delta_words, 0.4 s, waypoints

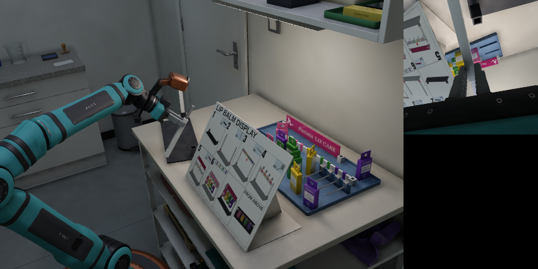R -125 624 1217, 73 67 12, -17 0 99, 15. Base. Camera 809, -4 49 87, 100 8 0

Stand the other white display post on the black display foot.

R right 13 up 21 away 23 tipaway 3 tipright 19 close 15 B500500500
